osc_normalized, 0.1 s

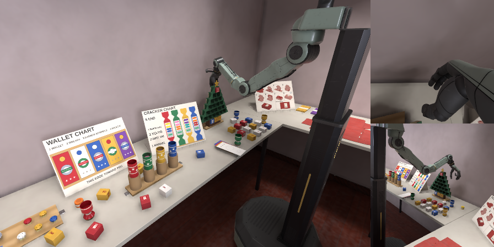R 784 -202 285, -10 -1 -100, 78 -62 -7, 50, tips 20 22 148, 30 90 150, 8 91 150, -13 48 79. Base. Camera -250 1145 727, 66 -63 -42, -70 -72 -2

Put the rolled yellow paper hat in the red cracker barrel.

[-0.040, -0.125, -0.067, 0.005, -0.007, -0.049, 0.14, 0.000, 0.000, 0.000, 0.000, 0.000, 0.000, 0.000, 0.000, 0.000, 0.000, 0.000, 0.000, 0.000, 0.000, 0.000]
